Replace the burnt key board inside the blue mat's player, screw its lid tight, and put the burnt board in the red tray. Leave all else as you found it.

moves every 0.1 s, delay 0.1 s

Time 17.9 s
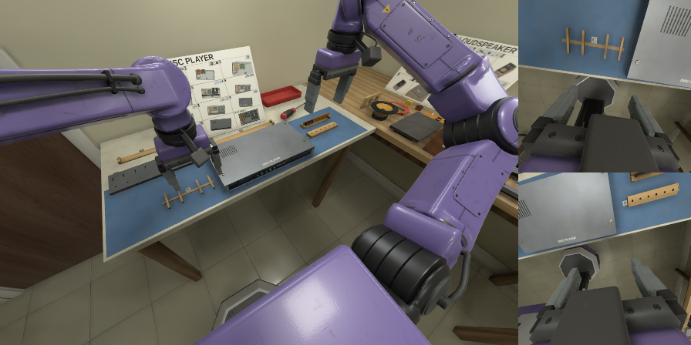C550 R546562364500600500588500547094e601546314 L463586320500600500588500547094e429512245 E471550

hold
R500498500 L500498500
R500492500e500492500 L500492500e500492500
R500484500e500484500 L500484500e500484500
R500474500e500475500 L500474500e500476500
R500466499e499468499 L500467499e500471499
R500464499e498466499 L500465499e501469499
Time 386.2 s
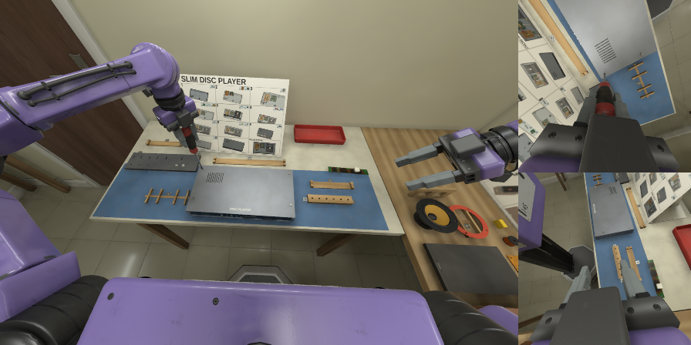C555 R585585309430571506508500600056e634578230 L447599351499600500431499427030e390546290 E502555

hold
hold
L501502500500501499500
L501499500500497499500
L501492500500493499500
L500484498500487499500
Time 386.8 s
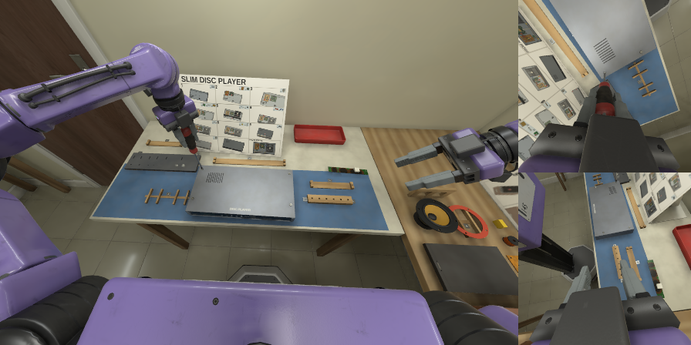C555 R585585309430571506508500600056e634578229 L446599351500600500428500430030e390547290 E502555

L500478494500475499500
L499478488501462500500
L498484483500446500500e498481484
L498490479500434500500e496481481
L497494477499425500500e496481479
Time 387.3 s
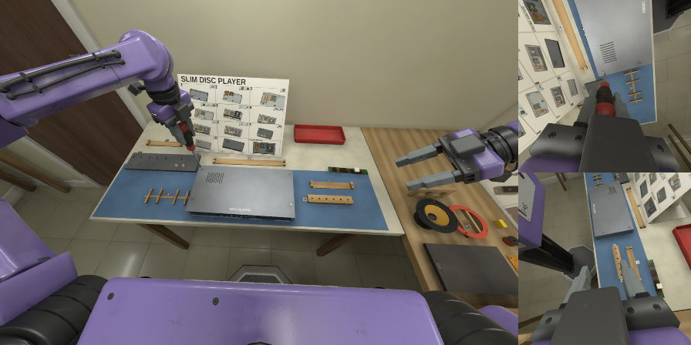C555 R585585309430571506508500600056e634578229 L446593349500600501456501410030e390542286 E502555

L497496475499422500500e496480477
L497497475499420500500e497479476
L497497474499420500500e498478475
L496498474499420500500e500477473
L496498474499420500500e501477472
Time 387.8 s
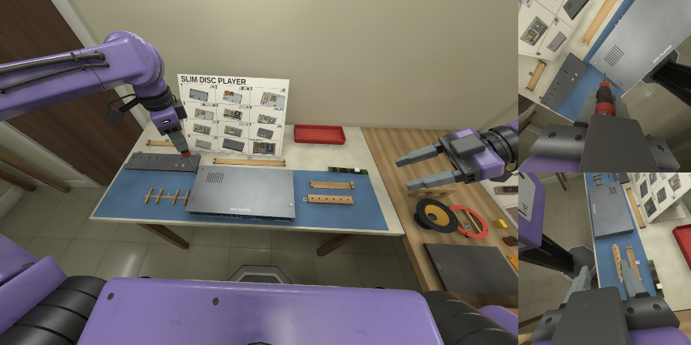C555 R585585309430571506508500600056e634578229 L445591340500600501552500415030e388534278 E502555

L496498474500419500500e495489475
L496497474500419500500e487505482
L496497474500419499500e479520488
L495498474499420499500e477526491
L495499475499423499500e478527492
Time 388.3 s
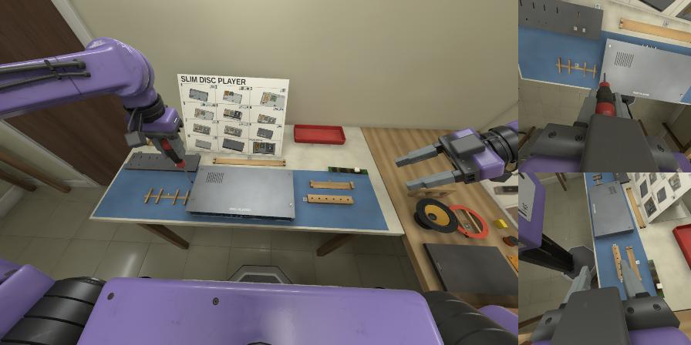C555 R585585309430571506508500600056e634578229 L444590330500600501600500503030e385531269 E502555

L496501476499429500500e482523492
L497504481500444500500e487518493
L498508486500460500500
L499509492500477500500
L499509496
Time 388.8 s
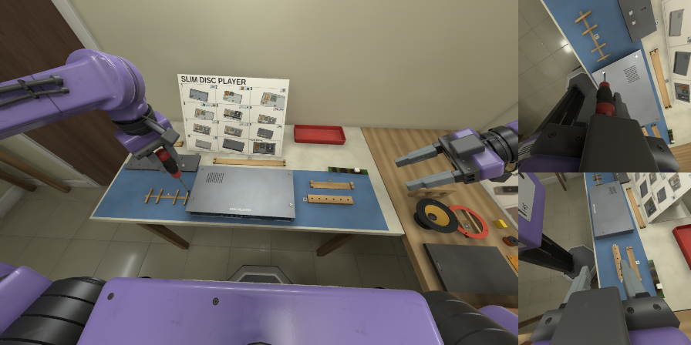C555 R585585309430571506508500600056e634578229 L442591322500600501563499578030e379540266 E502555

hold
hold
L500501500500499500500
hold
hold
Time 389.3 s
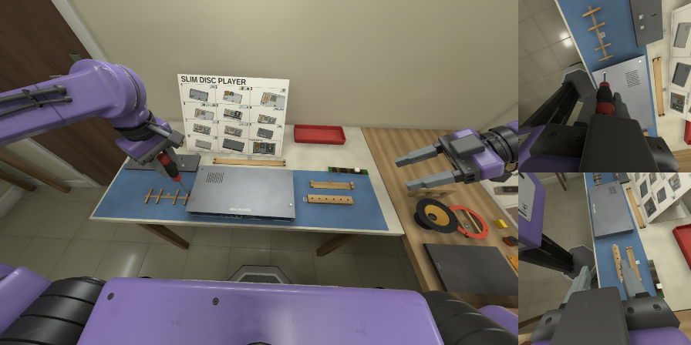C555 R585585309430571506508500600056e634578229 L442593320500600500555499584030e378541266 E502555

hold
L502505500
L504510499
L504513499
L503512499
L501510500
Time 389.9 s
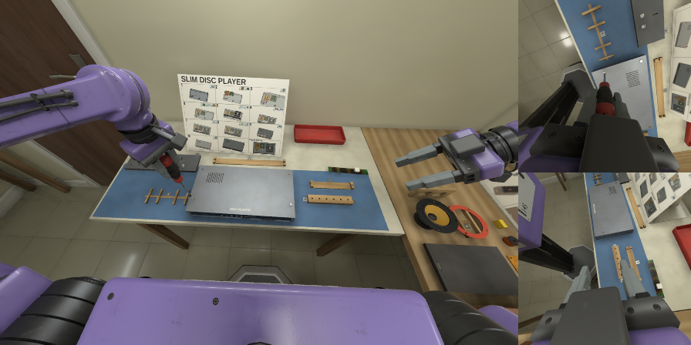C555 R585585309430571506508500600056e634578229 L443596320500600500554500584030e378541267 E502555

L500508500500504500500
L500506500500525500500
L501504501501549500500e496513506
L501503502501570500500e495517507
L501503502500580500500
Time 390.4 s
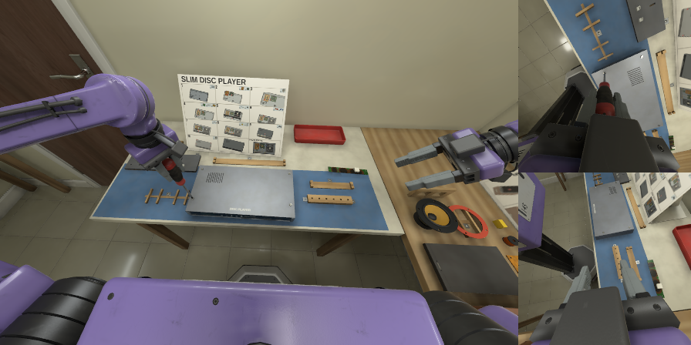C555 R585585309430571506508500600056e634578230 L443598320500600500563500578030e378542268 E502555

L501503501500584499500
L502503501500586500500e496518508
L502503500501586500500
L502503500501586500500
L501503500500586499500
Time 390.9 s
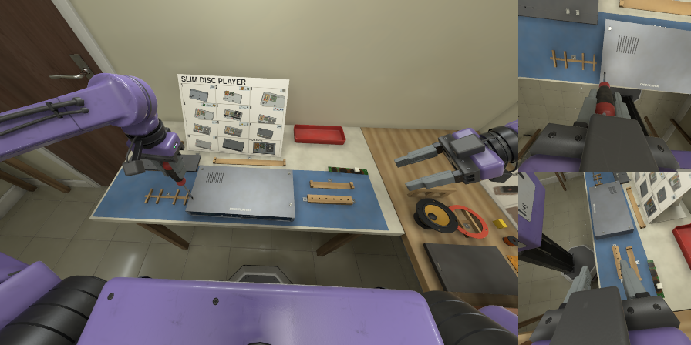C555 R585585309430571506508500600056e634578230 L444598321500600500597500475030e377548271 E502555

L501503499500587499500
L500503499500587499500e496517504
L500503499501587499500
L500503499501586499500
L499503499501586499500
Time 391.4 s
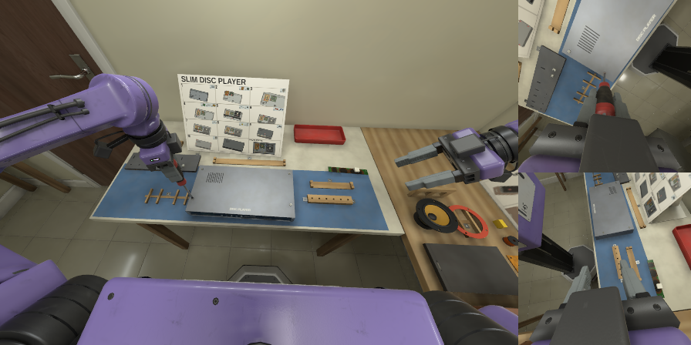C555 R585585309430571506508500600056e634578230 L444598320500600500519500402030e376553273 E502555

L499503499501586499500
L499503499501587499500
L499503499501587499500e497513500
L498503500501587499500
L498503500500586499500
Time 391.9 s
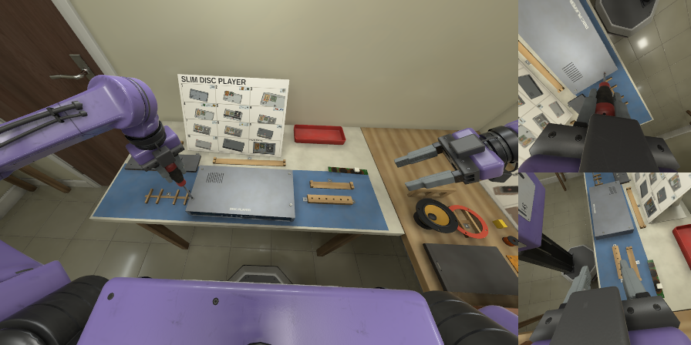C555 R585585309430571506508500600056e634578230 L444598319500600500427500431030e375556274 E502555

L498503501500586499500e498515502
L498503501500586499500
L498503501500583499500
L499503501500562499500
hold
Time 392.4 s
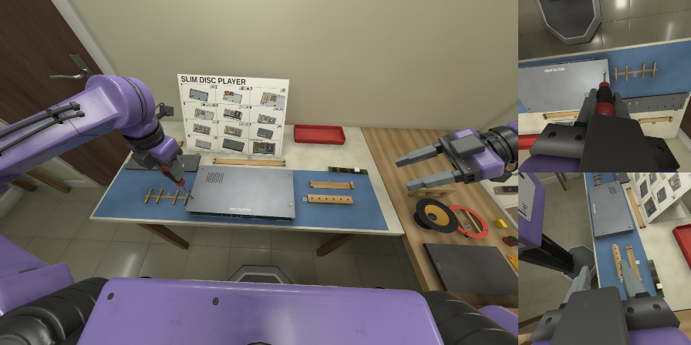C555 R585585309430571506508500600056e634578230 L443598319500600500407500535030e375561275 E502555

L500503500500517500500
hold
hold
hold
L500499500
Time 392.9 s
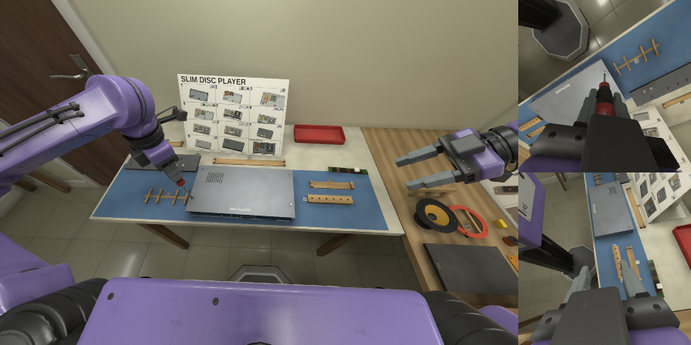C555 R585585309430571506508500600056e634578230 L443598320500600500430500572030e375562275 E502555

L500496500500496499500
L500495500500475499500
L501496499500451499500
L502497499500430500500
L503499499500420500500e501492499
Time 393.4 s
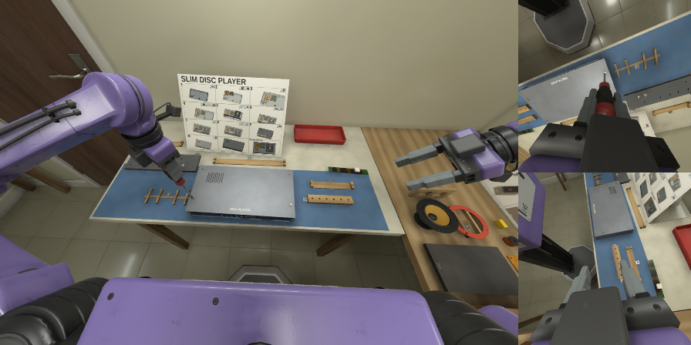C555 R585585309430571506508500600056e634578229 L444597319501600500413501550030e375561274 E502555

L502499500500416500500
L502500501500415500500
L502500501500415500500
L502499501499415500500
L501499501499415500500e502490499
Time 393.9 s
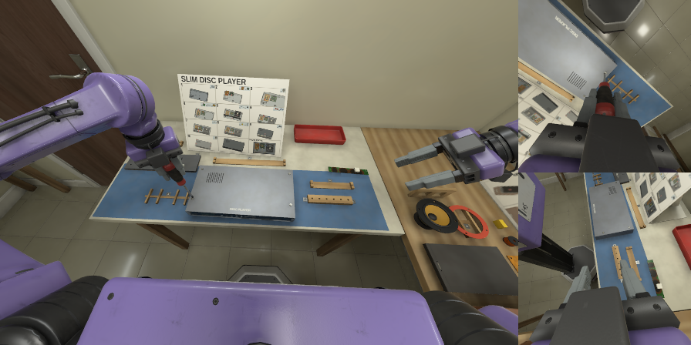C555 R585585309430571506508500600056e634578229 L444597319501600500410501456030e375557273 E502555

L501499502499414500500
L500500502500414500500
L500500502500414500500
L499500502500414500500
L499500502500414500500e502489496
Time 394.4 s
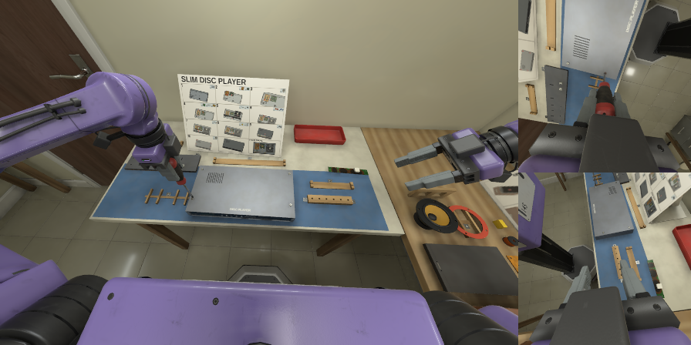C555 R585585309430571506508500600056e634578229 L445598320500600500512500401030e376553273 E502555

L498499502500414500500
L498499502500415500500
L498499501500415499500
L498500500500415499500e502488493
L498500499500414499500
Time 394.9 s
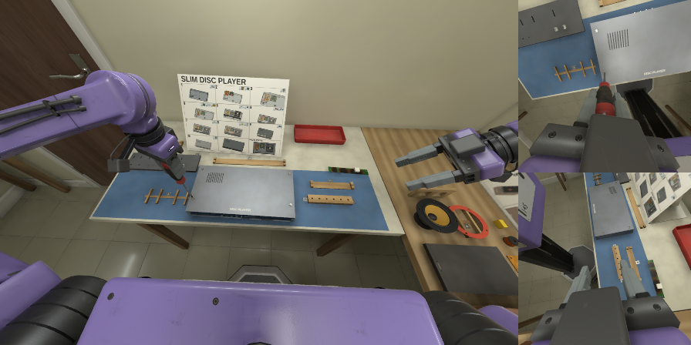C555 R585585309430571506508500600056e634578229 L444597321500600500594500467030e377547271 E502555

L498500499499414500500
L498499499499414500500e503485492
L498500499500418500500
L499503499500439500500
L499506499500468500500
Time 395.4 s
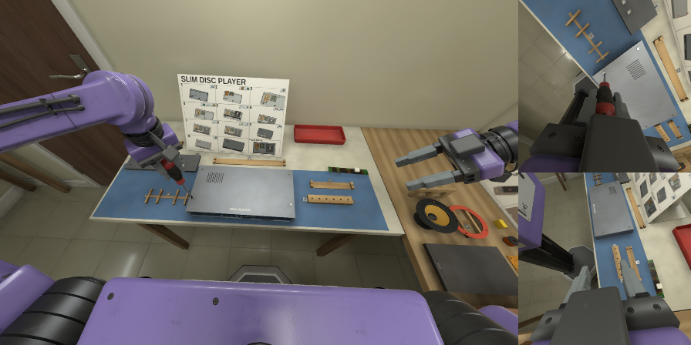C555 R585585309430571506508500600056e634578229 L443597320500600500572500570030e378542268 E502555

L500506500500509500500
L500504501501544500500e496513505
L501503502501568500500e495518508
L501502502500580500500
L501502502500584500500
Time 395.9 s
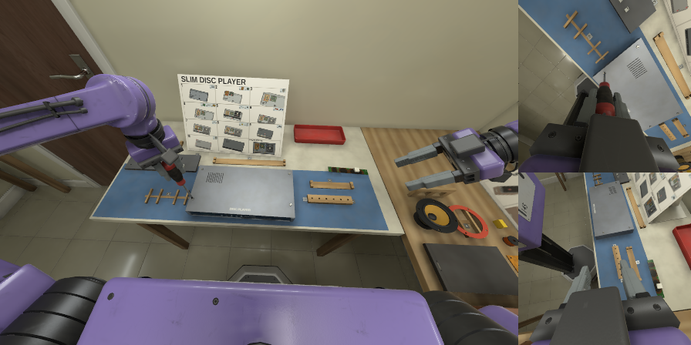C555 R585585309430571506508500600056e634578230 L443598320500600500587500549030e378543268 E502555

L501502501501586500500
L502502500501587500500e496517507
L502502500501587500500
L502502500501587500500
L501502500501587499500
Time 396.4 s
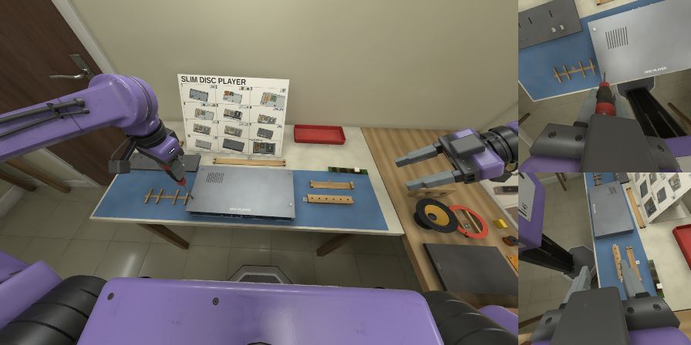C555 R585585309430571506508500600056e634578230 L444598320500600500583500444030e377548271 E502555

L501502499501587499500e497516504
L501502499501587499500
L500502499501587499500
L500502499501587499500
L500502499501587499500
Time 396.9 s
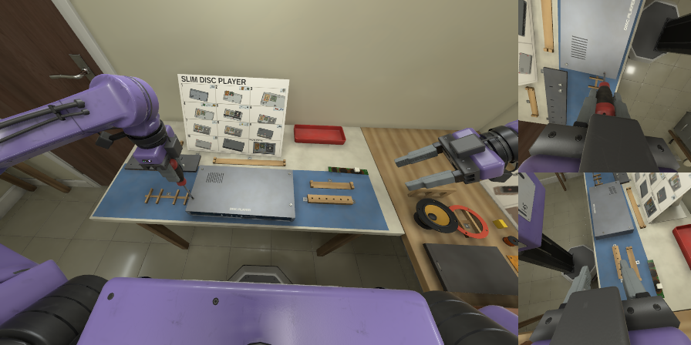C555 R585585309430571506508500600056e634578229 L445598320500600499486499401030e376553273 E502555

L499502499501587499500e497515502
L499502499501587499500
L498502499501587499500
L498502500501587499500
L498502500500587499500
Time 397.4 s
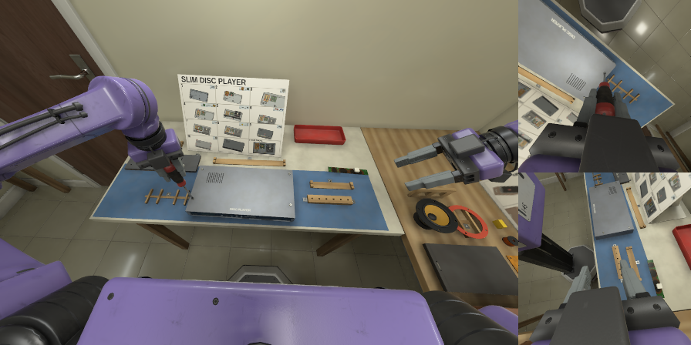C555 R585585309430571506508500600056e634578229 L444599319500600500405500470030e375557274 E502555

L498502501500587499500e498513501
L498502501500583499500
L499502501500562499500
hold
L500502500501517500500
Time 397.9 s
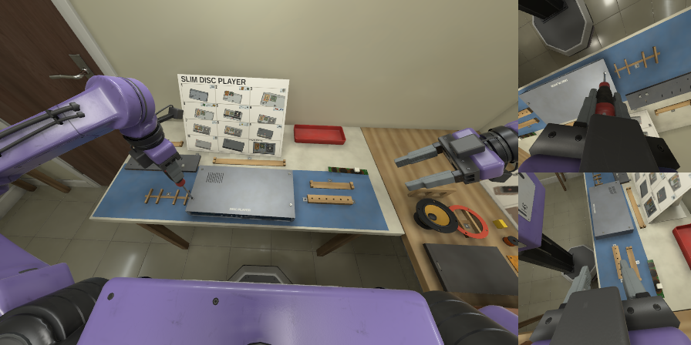C555 R585585309430571506508500600056e634578229 L443599319500600500424500565030e375561274 E502555

hold
hold
hold
L500499500500501499500
L500496500500497499500
L500496500500476499500
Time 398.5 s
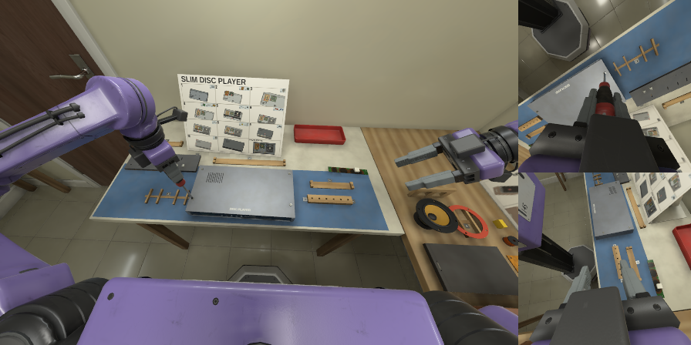C555 R585585309430571506508500600056e634578230 L443599319500600500430500571030e375561275 E502555

L501496500500451499500
L502497499500431500500e501492499
L502498499500420500500
L502499500499416500500
L502500501499415500500
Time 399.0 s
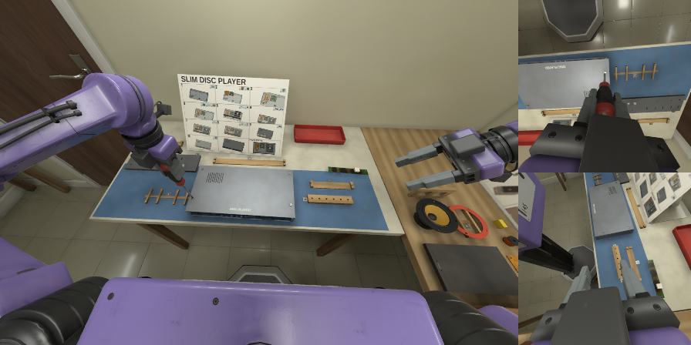C555 R585585309430571506508500600056e634578229 L444597319501600500402500521030e375559274 E502555

L502500501500415500500e502490499
L502500501500415500500
L502500501500414500500
L501499502500414500500
L500499502499414500500e502489498
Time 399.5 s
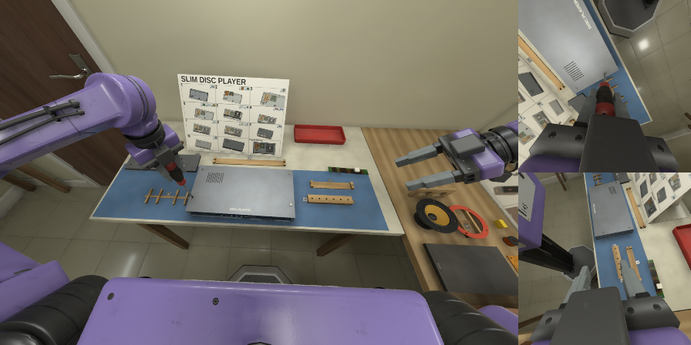C555 R585585309430571506508500600056e634578229 L445598319500600500438501422030e375555273 E502555

L500499502499414500500
L499500502499414500500
L499500502500414500500
L498500502500414500500e502487494
L498499501500415500500
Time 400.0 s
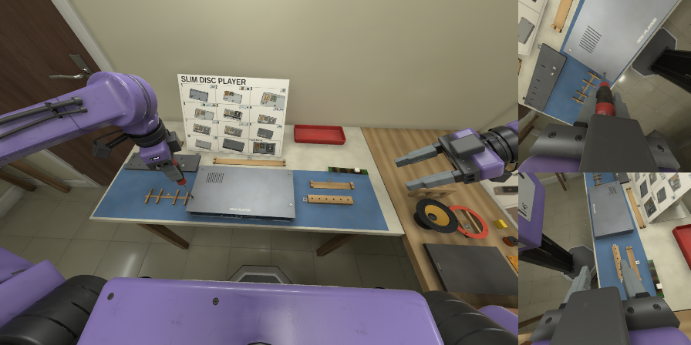C555 R585585309430571506508500600056e634578229 L445598320500600500544500410030e376550272 E502555

L498499501500415500500e502489494
L498499501500414500500
L498500500500414500500
L498500499500414500500e503485491
L498500499500414500500
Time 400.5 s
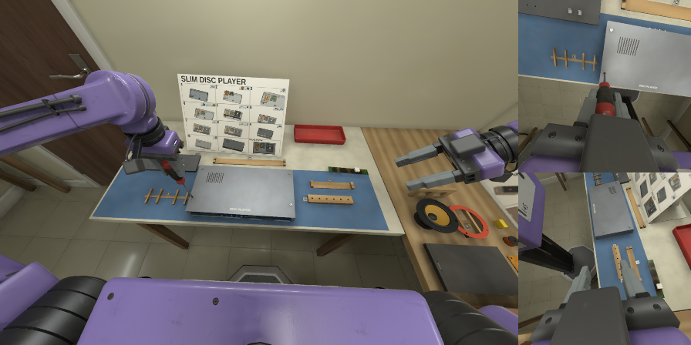C555 R585585309430571506508500600056e634578229 L444597321500600500600500501030e377545269 E502555

L498500498500418500500e504485491
L498502499500439500500
L499505499500468500500
L500506500500509500500
L501504501501544500500
